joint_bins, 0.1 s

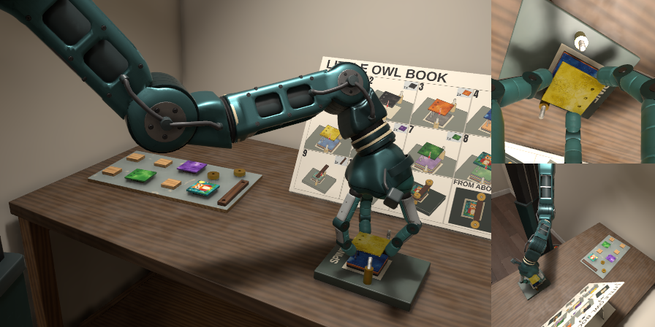R joints 65 32 69 -30 -75 -129, 248 -492 912, 0 1 -100, 43 90 1, 54, tips 0 -33 151, 32 18 152, -32 18 152. Torso joints 767. Base. Camera -461 -374 1330, 92 10 -39, 12 -99 2

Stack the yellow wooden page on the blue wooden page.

128 129 126 128 129 129 68 128 128 128 128 128 128 128 128 128 128 128 128 128
